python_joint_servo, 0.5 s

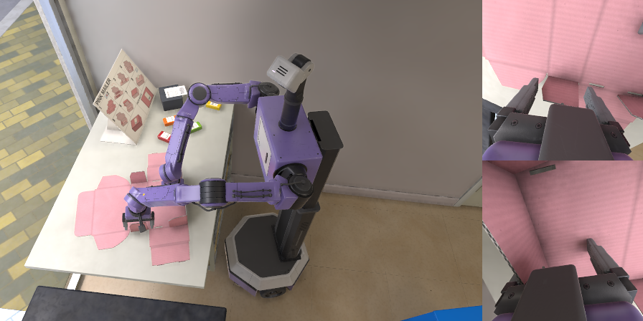R joints 100 5 52 79 -52 -66 -8, 498 -4 15, 0 0 -100, 100 1 0, 92. L joints 105 2 29 55 -23 -59 -45, 652 126 52, 14 0 -99, -99 0 -14, 92. Torso joints 831. Base. Camera 409 857 1394, -14 -60 -79, -98 17 5
right.servo_j([1.740, 0.090, 0.905, 1.387, -0.911, -1.151, -0.136])
right.gripper.move(0.092)
left.servo_j([1.824, 0.035, 0.505, 0.951, -0.406, -1.027, -0.789])
left.gripper.move(0.092)
torso.move(0.831)
base.move(0.000, 0.000, 0.000)

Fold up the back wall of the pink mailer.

right.servo_j([1.670, 0.070, 0.918, 1.284, -0.850, -1.201, -0.204])
right.gripper.move(0.094)
left.servo_j([1.845, 0.042, 0.491, 1.011, -0.413, -0.999, -0.778])
torso.move(0.830)
